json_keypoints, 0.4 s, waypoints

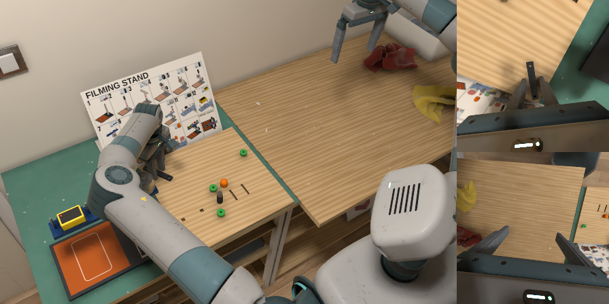R 682 -400 348, 0 0 -100, 0 100 0, 128. L 749 252 29, 0 0 -100, -60 80 0, 34. Camera -92 431 1123, 57 -30 -76, -44 -90 2
{"right": {"points": [682.8, -399.4, 467.6, 682.5, -473.5, 347.6, 682.5, -325.5, 347.5]}, "left": {"points": [748.6, 251.6, 148.7, 732.9, 273.5, 28.7, 765.3, 230.1, 28.8]}}

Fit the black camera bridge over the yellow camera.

{"right": {"points": [683.0, -399.3, 467.5, 682.8, -473.6, 347.6, 682.6, -325.6, 347.3]}, "left": {"points": [749.4, 252.1, 148.7, 743.8, 260.4, 28.7, 755.9, 244.2, 28.7]}}
